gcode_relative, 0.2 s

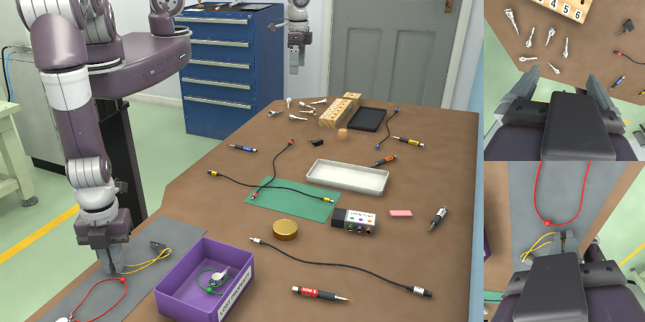R 238 -486 18, 0 0 -100, -94 -35 0, 10. L 427 378 199, 0 0 -100, 0 -100 0, 94. Base. Camera 707 -974 577, -31 82 -48, 94 32 -5

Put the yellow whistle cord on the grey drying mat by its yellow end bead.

T1 G91 G1 X-0.4 Y0.2 Z0.0 A0.0 B0.0 C0.0 S0.0
